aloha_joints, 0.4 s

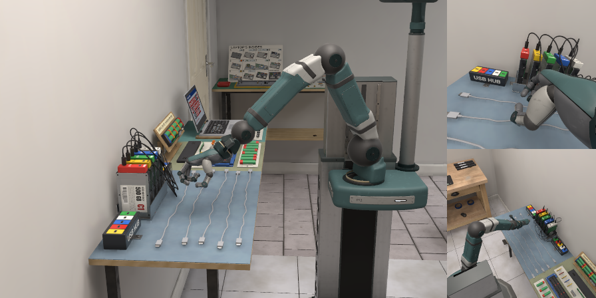R joints 72 18 115 -6 43, 279 -561 99, 50 -22 -84, -26 -96 10, 9, tips 18 30 106, 18 64 108, 7 43 75. Torso joints 494. Base. Camera 1790 -327 681, -95 -8 -29, -8 100 -2
[1.255, 0.314, 2.009, -0.099, 0.749, 0.09, 0.018, 0.030, 0.106, 0.018, 0.064, 0.108, 0.007, 0.043, 0.075, 0.494, 0.000, 0.000, 0.000]

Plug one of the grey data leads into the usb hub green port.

[1.144, 0.523, 1.656, 0.168, 0.565, 0.09, 0.018, 0.030, 0.106, 0.018, 0.064, 0.108, 0.007, 0.043, 0.075, 0.494, 0.000, 0.000, 0.000]
